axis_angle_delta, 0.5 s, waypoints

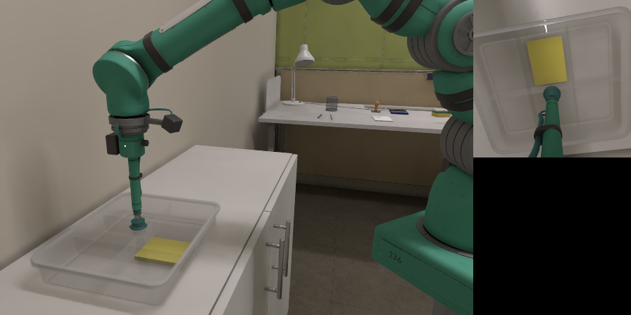R 598 -316 39, 1 -1 -100, 68 74 0, 40. Camera 709 301 389, -45 -84 -31, -88 47 0

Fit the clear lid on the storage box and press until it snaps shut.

position: -0.3 0.2 2.8; rotation: 0.52 0.78 0.35 0.9
